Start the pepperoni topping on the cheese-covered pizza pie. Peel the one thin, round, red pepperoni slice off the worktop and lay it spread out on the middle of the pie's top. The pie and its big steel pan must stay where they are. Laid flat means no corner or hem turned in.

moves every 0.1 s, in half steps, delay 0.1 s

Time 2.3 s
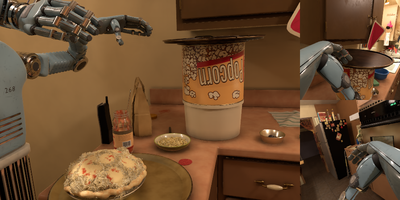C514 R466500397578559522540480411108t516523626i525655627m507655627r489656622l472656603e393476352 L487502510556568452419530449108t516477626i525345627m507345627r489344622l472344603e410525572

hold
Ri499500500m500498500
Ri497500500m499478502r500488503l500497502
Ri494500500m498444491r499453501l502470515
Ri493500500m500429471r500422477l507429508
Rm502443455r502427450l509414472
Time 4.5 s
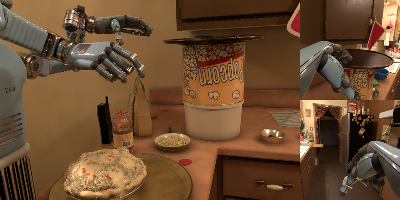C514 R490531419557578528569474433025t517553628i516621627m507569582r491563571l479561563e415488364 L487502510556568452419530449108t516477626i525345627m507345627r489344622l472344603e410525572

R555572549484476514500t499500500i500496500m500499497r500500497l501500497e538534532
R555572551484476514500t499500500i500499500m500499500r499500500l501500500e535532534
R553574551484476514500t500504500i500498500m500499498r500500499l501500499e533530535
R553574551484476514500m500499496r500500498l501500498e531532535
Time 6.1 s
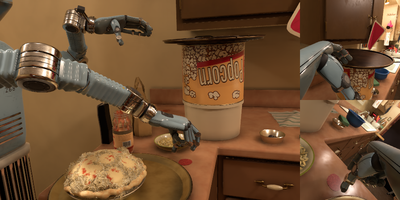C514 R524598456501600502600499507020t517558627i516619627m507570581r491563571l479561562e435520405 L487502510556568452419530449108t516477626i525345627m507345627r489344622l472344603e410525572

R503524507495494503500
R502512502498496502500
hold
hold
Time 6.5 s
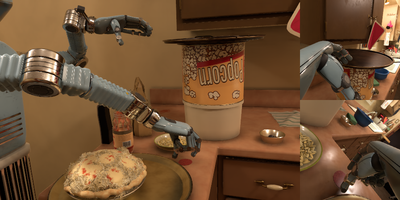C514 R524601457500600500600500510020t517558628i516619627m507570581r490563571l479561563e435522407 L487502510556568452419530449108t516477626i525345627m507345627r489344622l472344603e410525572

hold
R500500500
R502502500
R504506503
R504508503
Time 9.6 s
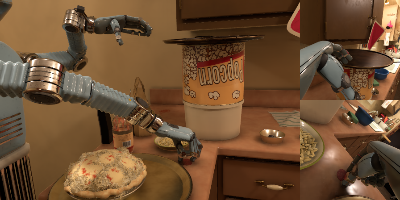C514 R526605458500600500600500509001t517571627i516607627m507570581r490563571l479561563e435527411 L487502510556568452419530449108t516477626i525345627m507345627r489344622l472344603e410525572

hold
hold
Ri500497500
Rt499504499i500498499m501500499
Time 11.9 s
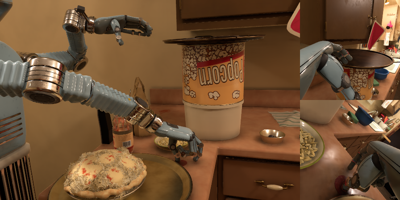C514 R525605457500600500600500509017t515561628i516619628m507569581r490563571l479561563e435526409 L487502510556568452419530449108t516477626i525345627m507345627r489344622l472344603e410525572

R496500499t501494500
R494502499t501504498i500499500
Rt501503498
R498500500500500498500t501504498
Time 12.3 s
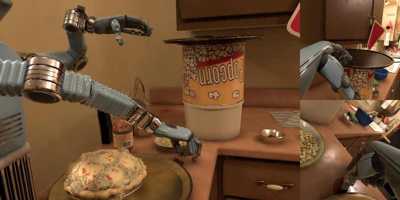C514 R525605457500600500600500509018t517559627i516619627m507570582r490563571l479561563e435526409 L487502510556568452419530449108t516477626i525345627m507345627r489344622l472344603e410525572

R500502500t500501499
R500504500t499498500
R500504500t498496500
R498506500t498496500
Rt498496500i500501500
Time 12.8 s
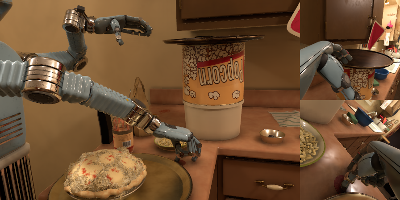C514 R525605457501600500600499509017t517560627i516619627m507569582r490563571l479561563e435526409 L487502510556568452419530449108t516477626i525345627m507345627r489344622l472344603e410525572

Rt498496500
hold
Rt498497500
R500506500t498497500
R506506501
R510506502
R514506502i501500500
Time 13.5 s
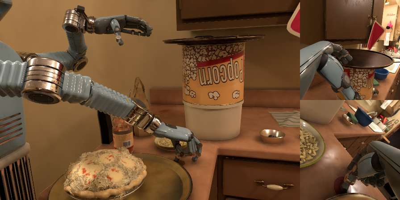C514 R526605458501600500600499509019t516558627i516619627m507569582r490563571l479561563e435527410 L487502510556568452419530449108t516477626i525345627m507345627r489344622l472344603e410525572

R517504505
R519504505t499500500
R517506505
R514504504
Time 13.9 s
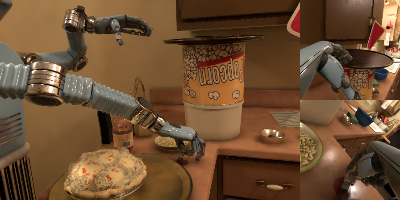C514 R530605458501600500600499509019t516558627i517619627m506569582r490563571l479561563e434530414 L487502510556568452419530449108t516477626i525345627m507345627r489344622l472344603e410525572

R512504504t500503500i500497500m501500498r500500499l501500499
R508500501t500502500i499500500m501500500r500500501l501500500e497516506
R502494500e501510494
R500488498r500500501e503502492
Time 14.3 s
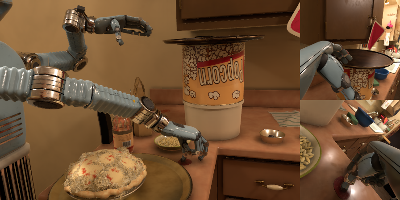C514 R531605459501600500600499509017t517559628i516618627m507569582r490563571l479561563e434533415 L487502510556568452419530449108t516477626i525345627m507345627r489344622l472344603e410525572

R498486500e504496490
R490492500
R482498497
R478498497
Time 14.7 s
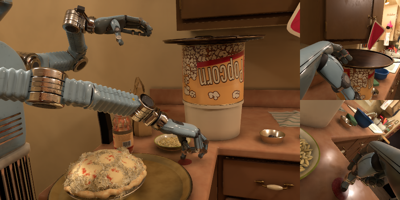C514 R530603459501600500600499509017t517560628i516618627m507569582r491563572l479561563e434531412 L487502510556568452419530449108t516477626i525345627m507345627r489344622l472344603e410525572

R478498497
R486500500
hold
hold
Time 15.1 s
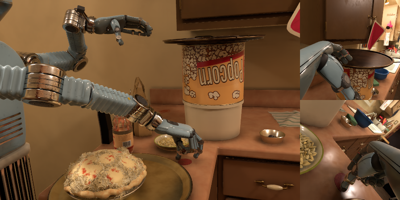C514 R526603459501600500600498509017t517560628i516618627m507569582r491563572l479561563e435529408 L487502510556568452419530449108t516477626i525345627m507345627r489344622l472344603e410525572

hold
R494502497
R493504495
R495508495
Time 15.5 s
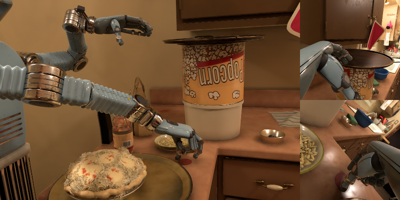C514 R526603458501600500600499509017t517560628i516618627m507569582r491563572l479561563e435529407 L487502510556568452419530449108t516477626i525345627m507345627r489344622l472344603e410525572

R498508500
R498508502
R498506500
R500506498
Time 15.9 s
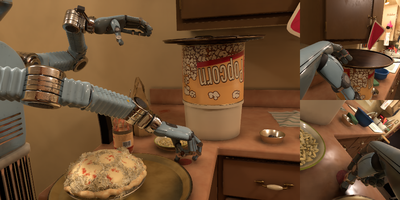C514 R525605458501600500600499509017t517560628i516618627m507569582r491563572l479561563e435531408 L487502510556568452419530449108t516477626i525345627m507345627r489344622l472344603e410525572

R500506498
hold
hold
R500508498t498509500i500488500
Rt498511500
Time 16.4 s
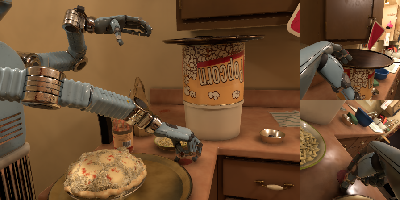C514 R526605458501600500600499509015t517561628i516616627m507569582r491563572l479561563e435531408 L487502510556568452419530449108t516477626i525345627m507345627r489344622l472344603e410525572

R498510500t499510498i501488500
Rt499508498
Ri501495501
Rm500499500
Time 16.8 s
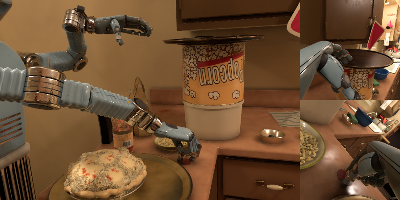C514 R526605458502600500600498509000t518571626i517606627m507570582r491563572l479561563e434531408 L487502510556568452419530449108t516477626i525345627m507345627r489344622l472344603e410525572

R496508499500500502500
Ri500497500
Rt499502500
Rt499500501i500498500m500499499r500500499l501500499
Ri500497500m500499496r500499496l501500496
Rm500499496
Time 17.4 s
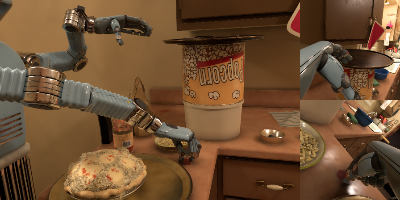C514 R526605458502600500600498509000t518573627i517605627m507569582r491563571l480561562e435531408 L487502510556568452419530449108t516477626i525345627m507345627r489344622l472344603e410525572

Rt498501500i500494500m500499496r500500496l501500496
Rt498502498m501499496r500500496l500500497
Ri500497500m501499496r499501497
Rt498502499r499501499l501500500
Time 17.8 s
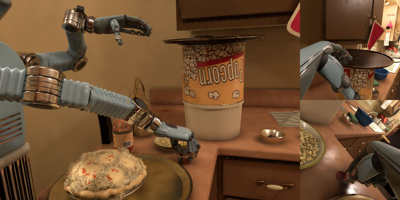C514 R525605458501600500600499509000t518575626i517601627m507566580r491562566l479561557e434531408 L486502510556568452419530449108t516477626i525345627m507345627r489344622l472344603e410525572

Rm501501497r499501501
Rl501500502
R498508500498500498500m500501498r500501502
R498508502499500496500t498499500m500501498l501500502
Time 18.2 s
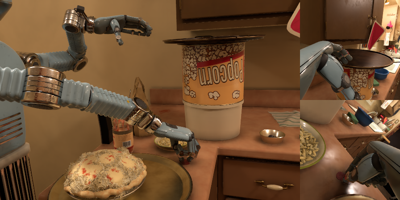C514 R525605458501600500600499509000t518576626i517601627m507567580r490563567l479561559e435531408 L487502510556568452419530449108t516477626i525345627m507345627r489344622l472344603e410525572

R498508500501500496500i500499500r500500502
R498508500i500499500m501501499
Rr500500501l501500501
Rr500500501
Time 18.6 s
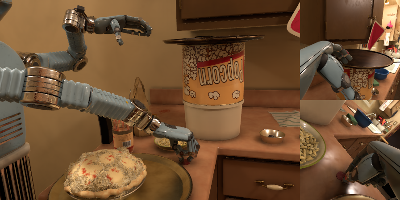C514 R525605458503600500600497509000t518576626i517601627m507568580r491563569l479561560e434531407 L487502510556568452419530449108t516477626i525345627m507345627r489344622l472344603e410525572

R500508500500500502500m500501500
R502510500499500506500l501500501
hold
hold
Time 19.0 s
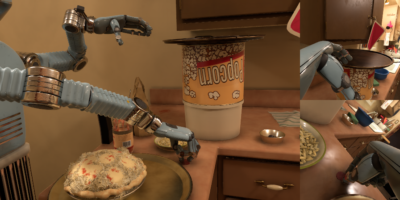C514 R526605458500600500600500509000t518576626i517601627m507568580r491563570l479561561e435531408 L487502510556568452419530449108t516477626i525345627m507345627r489344622l472344603e410525572

hold
R498508500501500496500
R496508499501500492500
Rr500500501
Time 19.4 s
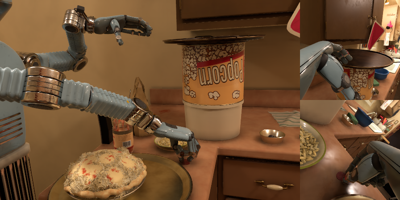C514 R525605458503600500600497509000t518576626i517601627m507568580r491563570l479561561e434531407 L487502510556568452419530449108t516477626i525345627m507345627r489344622l472344603e410525572

hold
hold
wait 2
R500510500499500504500
R502510500499500508500e501496518
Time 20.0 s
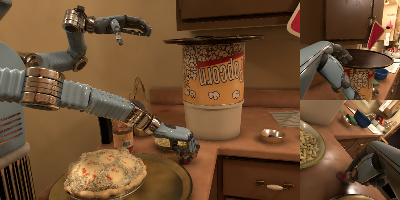C514 R525605458503600501599497509000t518576626i517601627m507568580r491563571l480561562e435531407 L487502510556568452419530449108t516477626i525345627m507345627r489344622l472344603e410525572

hold
hold
hold
R500500500
hold
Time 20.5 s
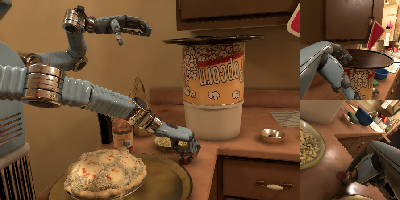C514 R525605458500600500600500509000t518576626i517601627m507568580r491563571l480561562e435530409 L487502510556568452419530449108t516477626i525345627m507345627r489344622l472344603e410525572

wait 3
Ri500499500
Rt498498500i499501500m500501500
Rt498496500i499504500m500501501l500500501
Rt498495500i499505500r499500501
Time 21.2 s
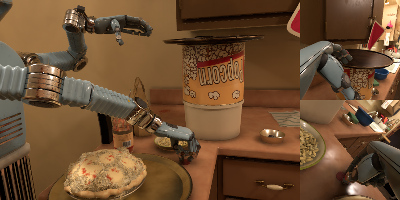C514 R526605458500600500600500509000t518574626i517603627m507568580r491563571l479561562e435530409 L487502510556568452419530449108t516477626i525345627m507345627r489344622l472344603e410525572

Rt498495501i499505501
Rt499496501
R500502498i499503500
R500502498t500499500l501500500
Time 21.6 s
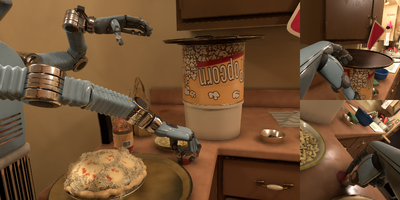C514 R526605458500600500600500509002t516569627i516608628m507569581r490563572l479561562e435530409 L487502510556568452419530449108t516477626i525345627m507345627r489344622l472344603e410525572

Rt500500499i500501500
hold
Rt499499500i500499500
R496508499501500496500
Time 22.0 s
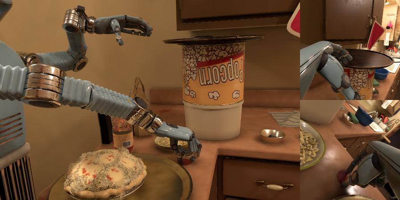C514 R526605458500600500600500509005t516568628i516609627m506570581r490563572l479561563e435530409 L487502510556568452419530449108t516477626i525345627m507345627r489344622l472344603e410525572

R494510499499500492500t499503498i500498500
R496508499501500494500t499502499
Rt499503502
Rt500504500i501497499m501498497r500500497l501500497
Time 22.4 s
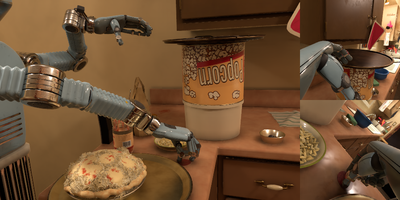C514 R525605458504600501599496509004t516568626i516608627m506570581r490563572l479561563e435530407 L487502510556568452419530449108t516477626i525345627m507345627r489344622l472344603e410525572

Rt500504500i501497499m501499496r500500496
Ri500497500m501499496r500500496l501500496
Rt499498501i499501501m500500499r500500499l501500500
Rt498497499m500502500r500500503l501500503
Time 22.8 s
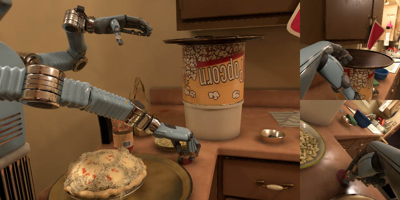C514 R525605458504600501599496509000t518574627i517605627m506567582r490562568l479561559e435530407 L487502510556568452419530449108t516477626i525345627m507345627r489344622l472344603e410525572

Rt498496498r500500503l501499504
R502502500500500500500t498502497r500501502l501500502
R502500498t498497499r500501501l501500501
Ri500499500
